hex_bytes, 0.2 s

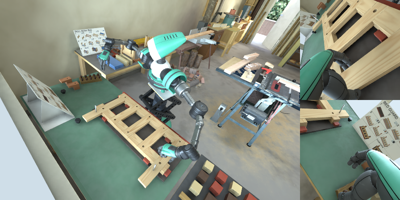R -290 680 1167, -1 100 0, -31 0 -95, 68, tips 15 5 124, 23 88 125, 6 88 125, -10 40 66, -22 39 60. L 227 799 431, -5 100 -4, 73 0 -68, 51, tips 15 -12 124, 23 -79 125, 6 -79 125, -10 -43 56, -22 -42 51. Base. Camera 849, 11 65 75, 99 -16 0

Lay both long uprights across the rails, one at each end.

79E7FD86E8018017E454F7FF8308007FA7D68028017D08008008008008008008007F98008048008008009B17ED96B84080977981580276082E800800800800800800800800800
